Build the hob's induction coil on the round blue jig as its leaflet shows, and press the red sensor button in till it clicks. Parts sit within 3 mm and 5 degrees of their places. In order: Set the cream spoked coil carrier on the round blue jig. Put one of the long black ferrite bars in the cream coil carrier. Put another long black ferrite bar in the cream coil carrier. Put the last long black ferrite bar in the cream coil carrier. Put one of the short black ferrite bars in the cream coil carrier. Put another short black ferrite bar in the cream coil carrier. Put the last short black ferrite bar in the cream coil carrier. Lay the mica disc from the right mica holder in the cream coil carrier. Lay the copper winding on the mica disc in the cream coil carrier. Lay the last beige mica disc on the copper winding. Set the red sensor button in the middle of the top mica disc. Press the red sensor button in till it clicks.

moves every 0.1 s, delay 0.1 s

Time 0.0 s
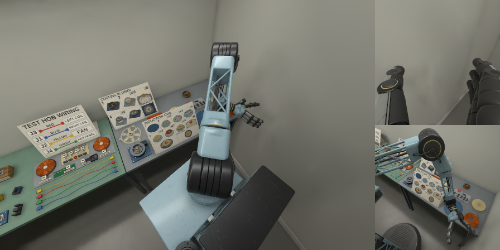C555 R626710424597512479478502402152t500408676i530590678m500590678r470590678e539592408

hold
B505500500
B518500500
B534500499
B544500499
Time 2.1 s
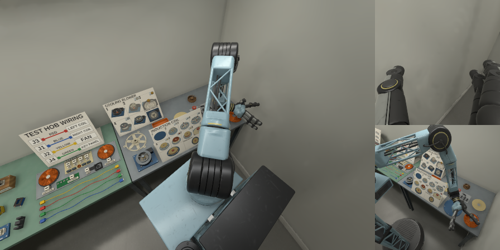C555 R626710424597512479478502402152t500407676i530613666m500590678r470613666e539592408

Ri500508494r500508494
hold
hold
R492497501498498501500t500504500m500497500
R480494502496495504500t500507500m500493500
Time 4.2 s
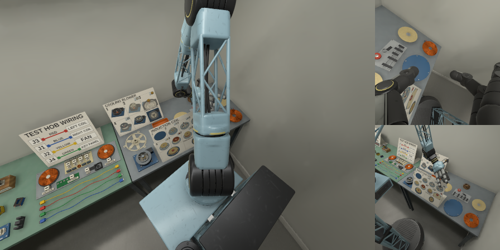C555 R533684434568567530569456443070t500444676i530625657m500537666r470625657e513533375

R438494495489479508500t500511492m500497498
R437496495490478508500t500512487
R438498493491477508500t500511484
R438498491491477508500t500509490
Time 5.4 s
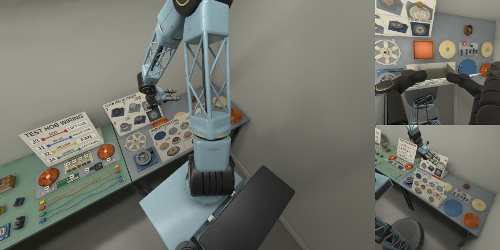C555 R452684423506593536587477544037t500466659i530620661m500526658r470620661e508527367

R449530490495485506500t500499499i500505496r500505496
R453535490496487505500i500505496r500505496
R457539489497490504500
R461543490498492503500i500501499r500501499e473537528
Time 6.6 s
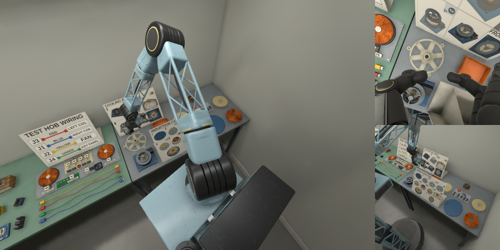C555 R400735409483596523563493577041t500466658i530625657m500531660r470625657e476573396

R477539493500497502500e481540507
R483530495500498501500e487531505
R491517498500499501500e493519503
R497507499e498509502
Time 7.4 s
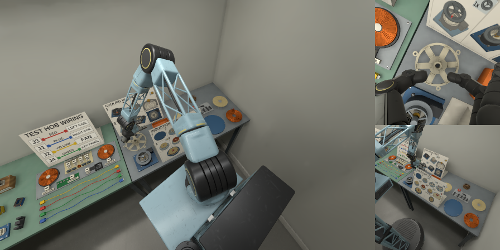C555 R389753405479596521559495580041t500466658i530625657m500531660r470625657e467592400

R500524503
R499534505
R499537506500501500500
R500534505
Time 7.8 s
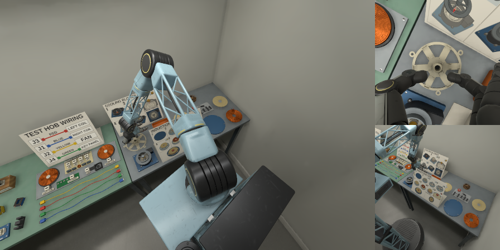C555 R389762407479596521559495580041t500466658i530625657m500531660r470625657e465600401

R500528503e501529505
R500522501e502523504
R500516501
R500508501
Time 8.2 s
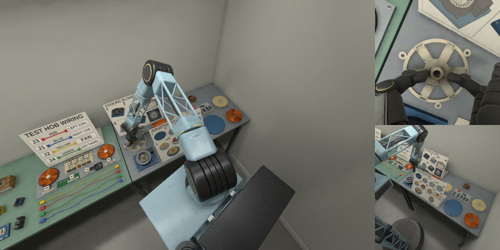C555 R389775408480596521560495580041t500466658i530625657m500531660r470625657e464612402

R500503499
hold
Rt500503500m500498500
Rt500506500m500495500
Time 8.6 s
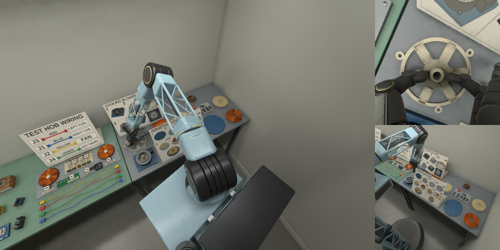C555 R389777408480596521560495580041t500466658i530625657m500531660r470625657e463614403

Rm500495500
Rm500495500
Rt500503500m500495500
Rm500495500
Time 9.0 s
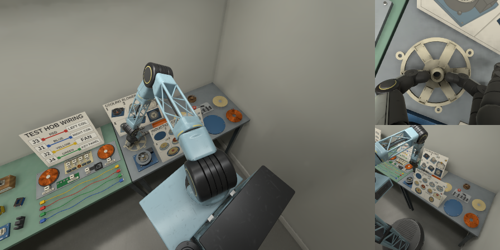C555 R389777408480596521560495580031t500472658i530625657m500526660r470625657e464614403

Rt500503500m500495500
Rt500503500m500495500
Rt500499500m500498499
Rt500501498i500497503m500495497r500497503
Rt500502498i500493506r500493506
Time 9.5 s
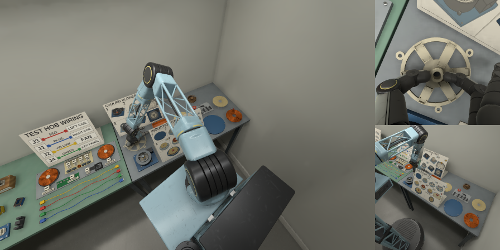C555 R389777408480596521560495580026t500473658i530625657m500522661r470625657e464614403

Rt500504498i500493506m500494497r500493506
Rt500504499i500492506m500495498r500492506
Ri500492506r500492506
Ri500492506r500492506
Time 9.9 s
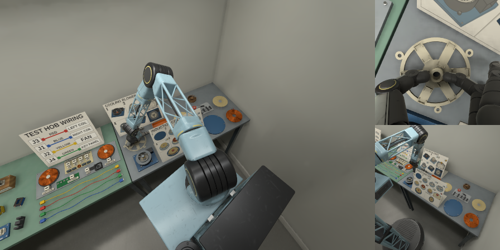C555 R389777408480596521560495580026t500473658i530618663m500522660r470618663e464614403

R500498501i500492505r500492505
R500489503i500493504m500494498r500493505
R500477506
R501465511i500494503r500495503
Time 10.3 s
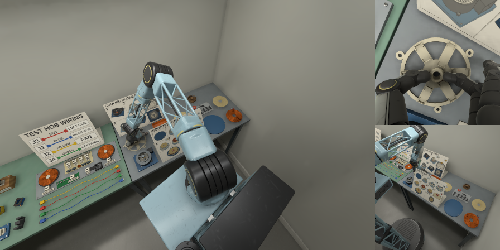C555 R389775409480596521560495580026t500473658i530608670m500522660r470608670e464612402

R502457515i500494503r500499501
R506454519500501500500e512457496
R512455522500504500500e518461498
R523461525500507500500r500504497
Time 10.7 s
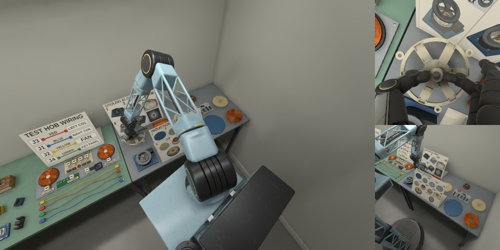C555 R390758415479595522561495579026t500473658i530601673m500522661r470606671e467596401

R533468528500510500500
R541475529500512499500
R545479530500513499500r500499500
R547482530500514500500r500497502
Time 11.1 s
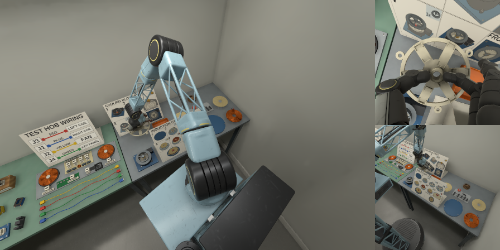C555 R403744426483595525571495570026t500473658i530601673m500522661r470610669e478583401

R548483530500515500500r500496503e534483502
R549484529499514500500r500496502e534485502
R548486529500513500500r500498501e532486501
R549488530500513499500r500501499
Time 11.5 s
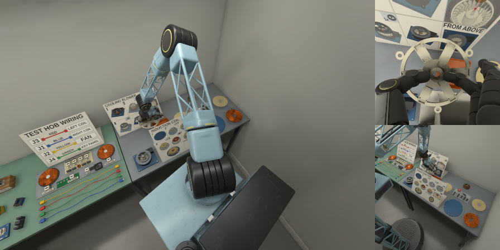C555 R424737439488595527584496554026t500473658i530601673m500522661r470606671e492574402

R550491529500512499500r500498501
R550494529500511500500
R551497529500511500500
R551500529500510499500
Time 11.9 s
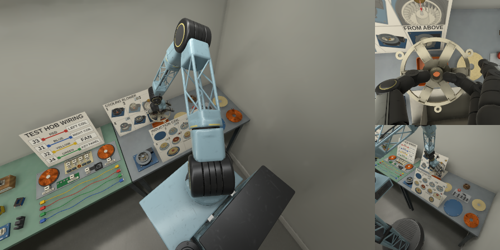C555 R445733451493595529593495538026t500473658i530601673m500522661r470604672e505570402

R551502528500509499500
R551504527500509500500
R552505527500509500500e532509504
R552506527500509500500e533512504
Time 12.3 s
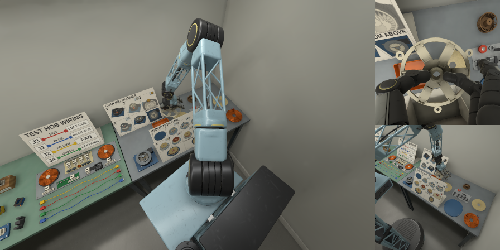C555 R468734464497596529597495524026t500473658i530601673m500522661r470603673e517571403

R551506527501508500500
R551505527501508500500
R551506527500508499500
R552506528500509499500
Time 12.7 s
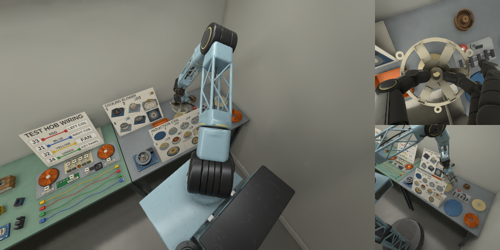C555 R490736475501595530599495512026t500473658i530601673m500522661r470603673e531576404

R551506528501509500500
R552506525501509500500
R553506522500509500500
R554508515500511500500
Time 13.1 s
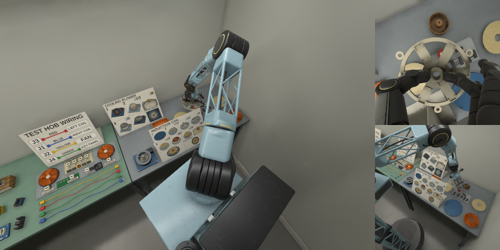C555 R512739487505596529600495498026t500473658i530601673m500522661r470603673e545583404

R554510506501513500500
R551511492501514500500
R548511480501515499500
R542511468500516499500
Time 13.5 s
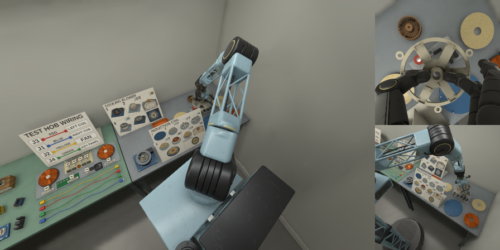C555 R535743489510596528598496480026t500473658i530601673m500522661r470603673e555588403

R533511460500515499500
R526510454500514499500e482482499
R521509451500513499500e476483501
R518509451500513500500e479487501
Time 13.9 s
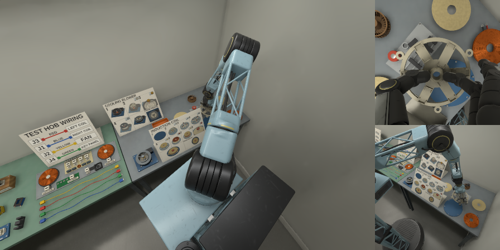C555 R551748473516595525591495459026t500473658i530601673m500522661r470603673e552582402

R516509454499512500500e502494497
R513508462499510499500e517500495
R510506472500507499500
R504503485500504500500
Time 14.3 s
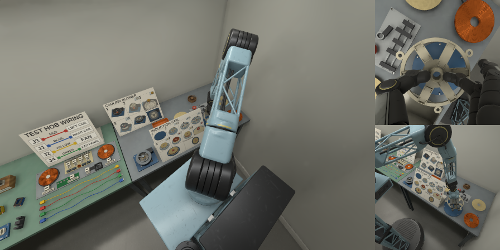C555 R558752454521595522583495444026t500473658i530601673m500522661r470603673e552578401

hold
hold
hold
R501514501499500500500
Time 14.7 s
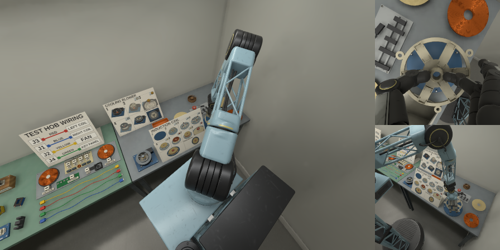C555 R559753451521595521581495441026t500473658i530601673m500522661r470603673e554579400

R501528502499499501500
R501537503499499502500
R502536503
R501529501
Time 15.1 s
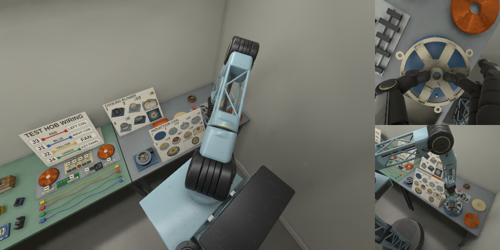C555 R560763451520596520581496442026t500473658i530601673m500522661r470603673e555588403

R500520501500500500500
R500513501
R500510500t500503499m500496498r500499500e507510500
R500506500t500501499m500499499e507507499
